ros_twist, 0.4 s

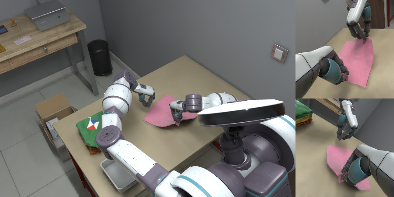R 601 -208 100, 1 0 -100, 98 -21 1, 0, tips 20 46 153, 25 65 155, 5 62 154. L 802 -157 103, 0 -1 -100, 40 92 -1, 0, tips 19 -49 154, 29 -62 154, 6 -64 155. Base. Camera -140 536 1307, 57 -42 -70, -63 -77 -5

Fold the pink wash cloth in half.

right_twist: {linear: {x: 0.000, y: 0.000, z: 0.000}, angular: {x: 0.00, y: 0.00, z: 0.00}}
right_gripper: {position: 0.000}
right_thumb: {thumb_x: 0.000, thumb_y: 0.000, thumb_z: 0.000}
right_index: {index_x: 0.000, index_y: 0.000, index_z: 0.000}
right_middle: {middle_x: 0.000, middle_y: 0.000, middle_z: 0.000}
left_twist: {linear: {x: -0.015, y: 0.003, z: -0.018}, angular: {x: -0.01, y: 0.00, z: 0.00}}
left_gripper: {position: 0.009}
left_thumb: {thumb_x: -0.002, thumb_y: 0.031, thumb_z: 0.003}
left_index: {index_x: 0.000, index_y: -0.033, index_z: 0.003}
left_middle: {middle_x: -0.003, middle_y: -0.035, middle_z: 0.003}
cmd_vel: {linear: {x: 0.000, y: 0.000}, angular: {z: 0.000}}
